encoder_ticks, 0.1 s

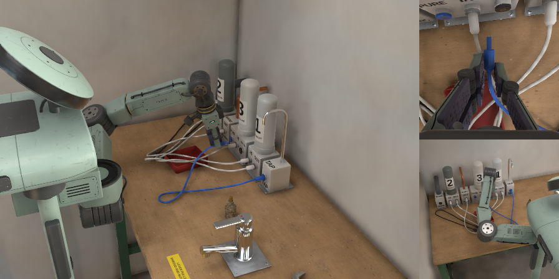R joints -85 98 68 105 -94 -96 -14, 678 264 92, 27 7 -96, -11 -99 -10, 13. Torso joints 581. Base. Camera 114 -1052 949, 33 80 -51, 93 -38 1
1080,3162,2819,3238,975,954,1887,13,581,0,0,2048

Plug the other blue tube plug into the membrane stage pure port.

1102,3157,2849,3114,956,931,1937,0,582,0,0,2048
